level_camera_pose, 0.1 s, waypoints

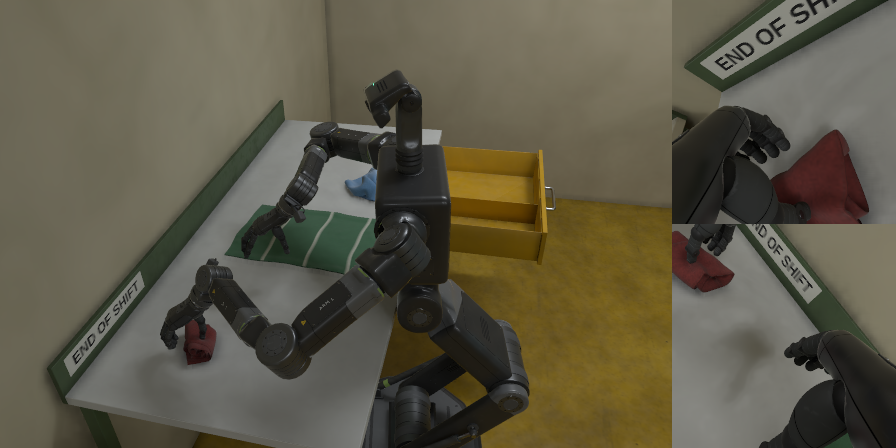R -249 1002 1357, -8 100 -2, -98 -9 -17, 96, tips 15 -12 123, 21 106 124, 4 106 125, -12 106 122, -28 104 102. L -443 1087 1107, 1 100 0, 100 -1 8, 56, tips 15 -10 124, 21 -81 125, 4 -82 126, -12 -82 122, -28 -84 109. Base. Camera 1932, -3 56 83, 100 5 0
R438751589492600498402491483096t500500500i500500500m500500500r500500500l500500500 L389772527501600500600499508056t500500500i500500500m500500500r500500500l500500500 B500500500

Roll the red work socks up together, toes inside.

R438751589491600498402491483096m500501500l500501500 L389764527504600501600496508058i500501500r500499500 B499500500
